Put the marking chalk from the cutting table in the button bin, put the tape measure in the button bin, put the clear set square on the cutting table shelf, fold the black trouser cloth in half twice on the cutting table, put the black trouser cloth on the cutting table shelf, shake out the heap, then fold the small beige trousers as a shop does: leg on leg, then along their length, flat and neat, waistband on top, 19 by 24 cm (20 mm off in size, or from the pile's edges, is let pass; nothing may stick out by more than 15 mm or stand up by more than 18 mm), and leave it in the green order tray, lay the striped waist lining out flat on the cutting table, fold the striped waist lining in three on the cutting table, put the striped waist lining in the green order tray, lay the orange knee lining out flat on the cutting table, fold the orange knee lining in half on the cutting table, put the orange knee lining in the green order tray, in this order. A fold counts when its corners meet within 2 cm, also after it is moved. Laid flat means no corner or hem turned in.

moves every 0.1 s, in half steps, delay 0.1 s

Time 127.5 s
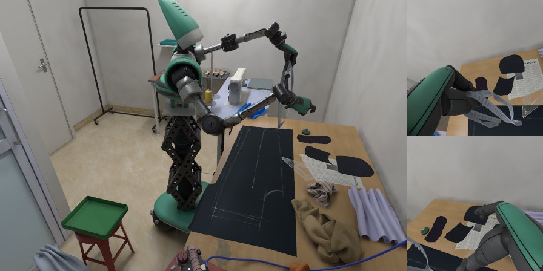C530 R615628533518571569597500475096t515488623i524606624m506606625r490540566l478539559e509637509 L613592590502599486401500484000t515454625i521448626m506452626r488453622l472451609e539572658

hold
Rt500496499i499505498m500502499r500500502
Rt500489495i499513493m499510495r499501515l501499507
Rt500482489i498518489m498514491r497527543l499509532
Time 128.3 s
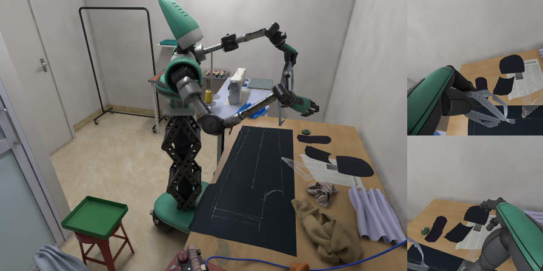C530 R615628533518571569597500475096t515466610i521625612m504626611r486598616l473580606e509637509 L613592590502599486401500484000t515454625i521448626m506452626r488453622l472451609e539572658

Rt500499498r500513493l500512489
Rt499500498l500506494
R498498504
R494498515506502497500t500500499l500502498
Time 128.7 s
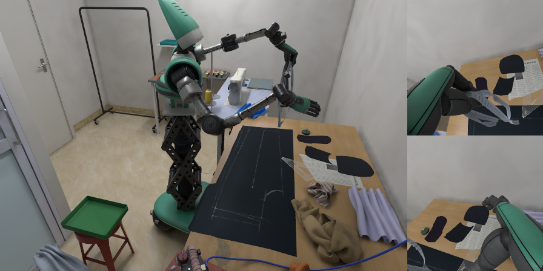C530 R615628533518571569597500475096t515464607i521629608m504630609r487630605l470622587e509637509 L613592590502599486401500484000t515454625i521448626m506452626r488453622l472451610e539572658

R485498530514506495500t501500500l500502498
R477496547521510494500
R472494557525512491500
R470494561525514489500
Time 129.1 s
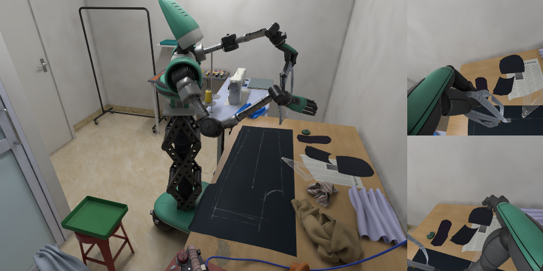C530 R613627539523564574596499471096t515464606i521629607m504630609r487631605l469625584e505642511 L614593590502599486401500484000t515454625i521448626m506452626r488453622l472451610e539572658

R470494563527514489500
R470494563527512491500
R470496563527512491500
R470496563527514489500
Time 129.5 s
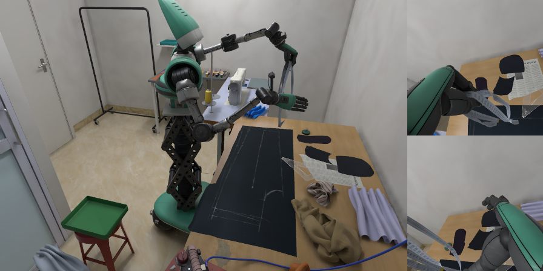C530 R607625553535547581592498461096t515464606i521629607m504630609r487631605l470624584e497652518 L613592590502599486401500484000t515454625i521448626m506452626r488453622l472451610e539572658

R475496565525512489500
R487500564519510492500
R503506562514506495500
R518512560508502497500
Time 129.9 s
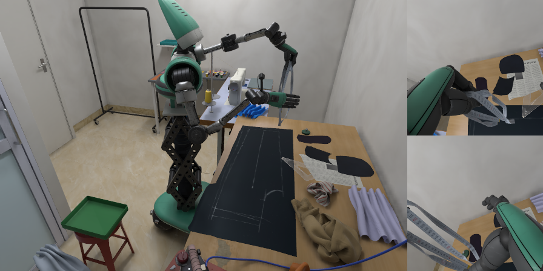C530 R603624567546529584588499452096t515464606i521629607m504630609r487631605l470624584e490661530 L613592590502599486401500484000t515454625i521448626m506452626r488453622l472451610e539572658

R528516559
R532518559
R532518559
R532518559e527498525
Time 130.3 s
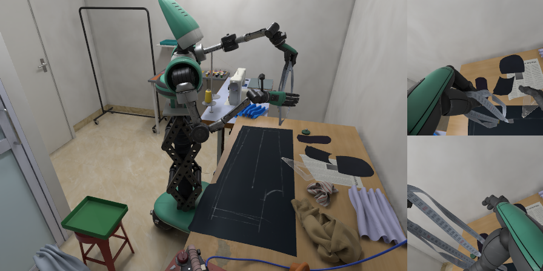C530 R607626578547526584587500451096t515464606i521629607m504630609r487631605l470624584e494663539 L613592590502599486401500484000t515454625i521448626m506452626r488453622l472451610e539572658

R531518561e529492511
R532516559e531490507
R530516555e529490507
R523514544e521492512
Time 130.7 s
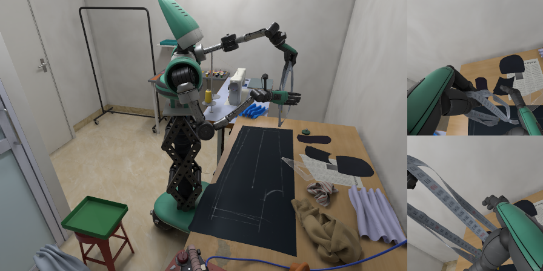C530 R615631593547526584587500451096t515464606i521629607m504630609r487631605l470624584e500662543 L613592590502599486401500484000t515454625i521448626m506452626r488453622l472451609e539572658

R515510529e514496517
R508502515e507498511
hold
hold
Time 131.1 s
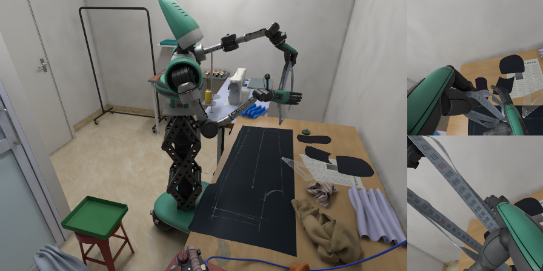C530 R619633599547526584587500451096t515464606i521629607m504630609r487631605l470624584e503661545 L614593590502599486401500484000t515454625i521448626m506452626r488453622l472451609e539572658

hold
hold
hold
hold
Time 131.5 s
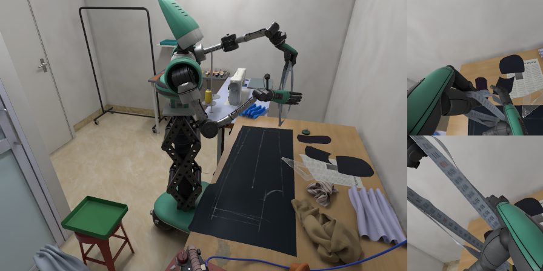C530 R619633599547526584587500451096t515464606i521629607m504630609r487631605l470624584e503661545 L613592590502599486401500484000t515454625i521448626m506452626r488453622l472451609e539572658

hold
hold
hold
hold
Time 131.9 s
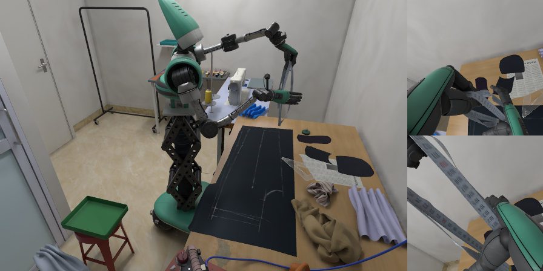C530 R619633599547526584587500451096t515464606i521629607m504630609r487631605l470624584e503661545 L613592590502599486401500484000t515454625i521448626m506452626r488453622l472451610e539572658

hold
hold
hold
hold
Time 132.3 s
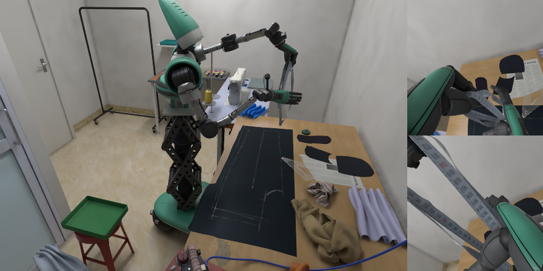C530 R619633599547526584587500451096t515464606i521629607m504630609r487631605l470624584e503661545 L613592590502599486401500484000t515454625i521448626m506452626r488453622l472451609e539572658

hold
hold
hold
hold
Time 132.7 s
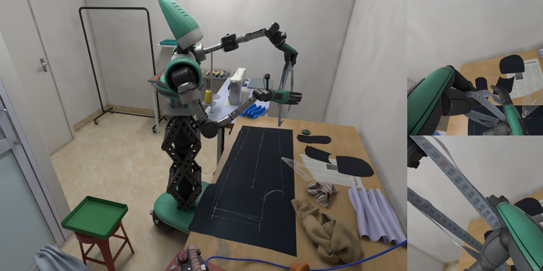C530 R619633599547526584587500451096t515464606i521629607m504630609r487631605l470624584e503661545 L613592590502599486401500484000t515454625i521448626m506452626r488453622l472451609e539572658

hold
hold
hold
hold
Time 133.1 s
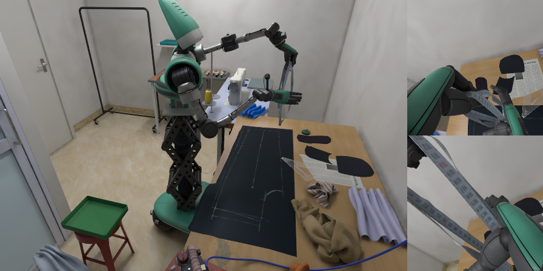C530 R619633599547526584587500451096t515464606i521629607m504630609r487631605l470624584e503661545 L613592590502599486401500484000t515454625i521448626m506452626r488453622l472451610e539572658

hold
hold
hold
hold
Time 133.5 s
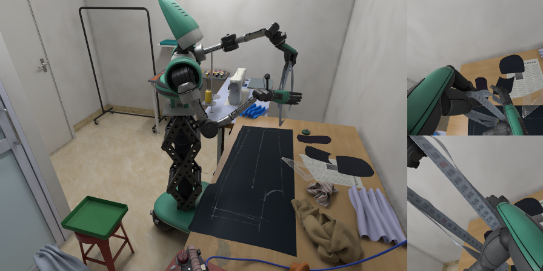C530 R619633599547526584587500451096t515464606i521629607m504630609r487631605l470624584e503661545 L613592590502599486401500484000t515454625i521448626m506452626r488453622l472451609e539572658

hold
hold
hold
hold
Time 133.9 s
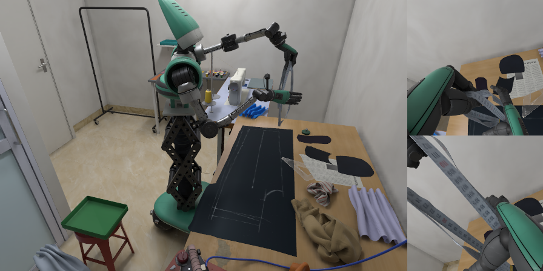C530 R619633599547526584587500451096t515464606i521629607m504630609r487631605l470624584e503661545 L613592590502599486401500484000t515454625i521448626m506452626r488453622l472451610e539572658

hold
hold
hold
hold
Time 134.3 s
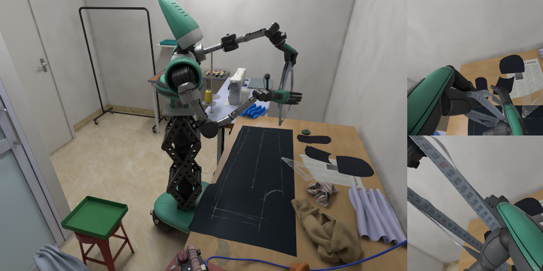C530 R619633599547526584587500451096t515464606i521629607m504630609r487631605l470624584e503661545 L613592590502599486401500484000t515454625i521448626m506452626r488453622l472451609e539572658

hold
hold
hold
hold
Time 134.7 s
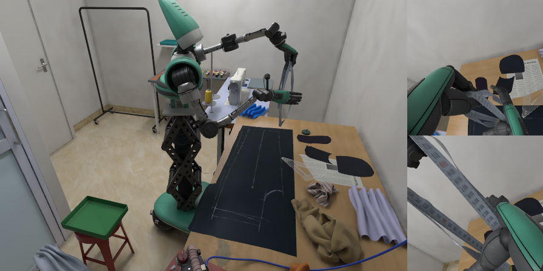C530 R619633599547526584587500451096t515464606i521629607m504630609r487631605l470624584e503661545 L613592590502599486401500484000t515454625i521448626m506452626r488453622l472451609e539572658

hold
hold
hold
hold
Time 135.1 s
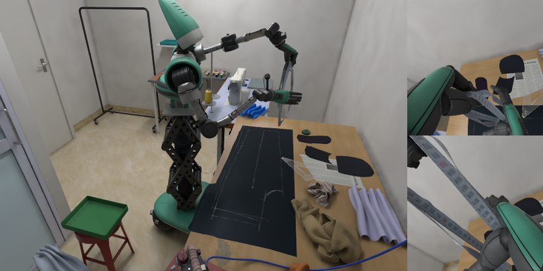C530 R619633599547526584587500451096t515464606i521629607m504630609r487631605l470624584e503661545 L613592590502599486401500484000t515454625i521448626m506452626r488453622l472451609e539572658

hold
R501500506t500504505i500495504m500495504r500495505l502495506
R503500510e508496497
R503498508i500495504m500495504r500494505e507496493
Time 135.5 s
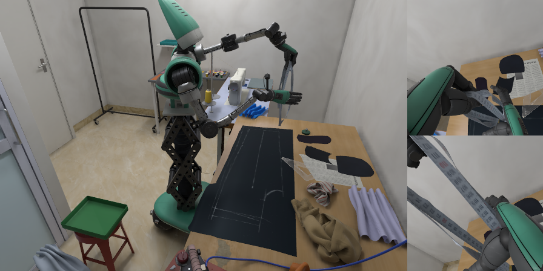C530 R619633600547526584587500451096t515465607i521629608m504629609r487630605l470624585e503661545 L613592590502599486401500484000t515454625i521448626m506452626r488453622l472451609e539572658

Rt500503503i500496504m500496504r500493505l501495505e504498496
Rt500503502i500496503m500496504r500493505l501495505
Rt500504502i500496504m500495504r500494504l501495505
Rt500504502i500495504m500495504r500495504l500495504
